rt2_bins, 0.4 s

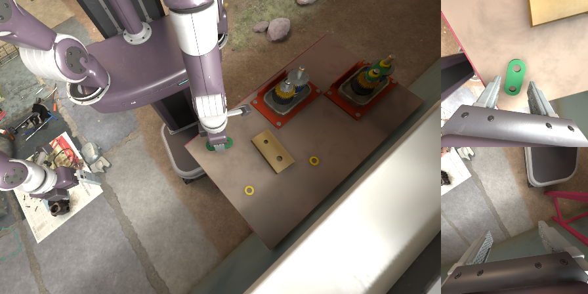R 284 -363 861, 0 0 -100, 0 100 0, 94. L 330 91 861, 0 0 -100, 96 -27 0, 55. Base. Camera 567 42 1453, -34 7 -94, 42 91 -8

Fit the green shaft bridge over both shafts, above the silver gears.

0 128 128 128 128 128 128 0 128 128 110 128 128 128 104 128 128 128
